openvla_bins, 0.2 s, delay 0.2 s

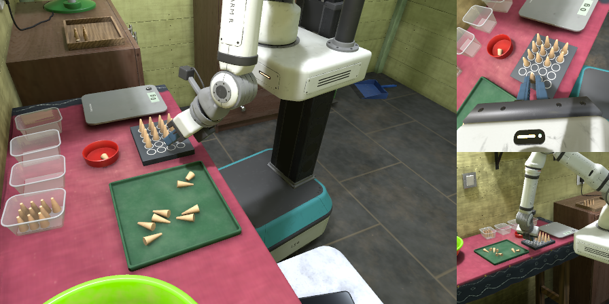R -130 -31 758, -63 39 67, 53 -42 74, 11. Base. Camera 506, 4 -78 -62

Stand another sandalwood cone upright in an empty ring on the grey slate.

128 128 129 133 124 127 20 128 128 128
